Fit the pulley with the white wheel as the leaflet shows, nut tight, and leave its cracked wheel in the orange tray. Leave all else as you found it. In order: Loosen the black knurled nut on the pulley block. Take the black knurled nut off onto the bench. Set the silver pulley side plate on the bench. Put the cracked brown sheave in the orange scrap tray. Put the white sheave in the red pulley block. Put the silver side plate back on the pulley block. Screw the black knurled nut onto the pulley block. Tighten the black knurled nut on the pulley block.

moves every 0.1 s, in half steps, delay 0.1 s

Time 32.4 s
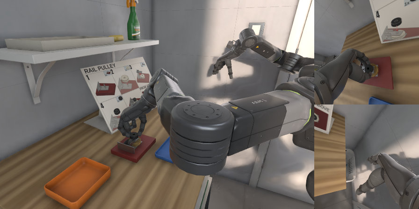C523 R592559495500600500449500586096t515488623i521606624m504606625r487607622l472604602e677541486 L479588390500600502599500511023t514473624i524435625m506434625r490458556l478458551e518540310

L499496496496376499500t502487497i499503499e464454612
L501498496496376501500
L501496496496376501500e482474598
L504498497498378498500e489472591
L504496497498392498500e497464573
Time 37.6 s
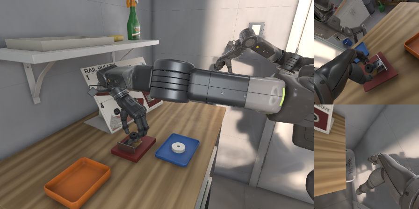C523 R592559495500600500449500586096t515488623i521606624m504606625r487607622l472604602e677541486 L479588389500600500413500550038t515480624i524426625m506427625r490460566l479461560e510528350

L504498497500494500500t501495499i500501500m500501499r500500499l500500499
L502498500500490500500t501491497i499502499m500503498r500500497l500500497
L502498500500474500500t502484496i499509498m500509498
L504496499500452502500r500500497l501500497
L504496497500422502500t501488497r500500497l501499497e500506460
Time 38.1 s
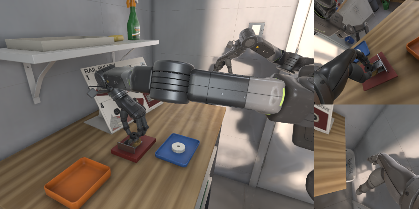C523 R592559495500600500449500586096t515488623i521606624m504606625r487607622l472604602e677541486 L479588389501600500409501542025t515472623i523432625m507432625r490460564l479461557e510529349

L504496497500396500500r500500497
L502496498500382500500m499506498r500500497l500500498
L502496500500378500500t502487497r500500497l500500498
L502496500502378500500
L502496500502378500500
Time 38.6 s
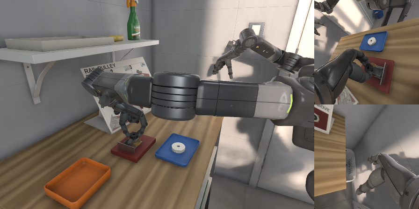C523 R592559495500600500449500586096t515488623i521606624m504606625r487607622l472604602e677541486 L479588389500600499411500454024t514471624i524432625m506433625r490460559l479460553e512533327

L502496500502376502500r500499498l500499499
L502496500500378502500
L502496500502380502500
L502496502502384500500t502488497r499499499l500499499
L502496502502390500500
